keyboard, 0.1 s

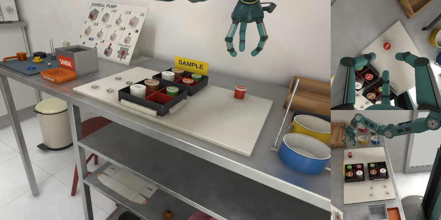R 269 139 737, 14 99 6, -16 8 -98, 53, tips 0 -35 152, 30 17 152, -30 17 153. Base. Camera 1173, 3 46 89, 100 -6 0

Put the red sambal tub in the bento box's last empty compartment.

> d4 r1
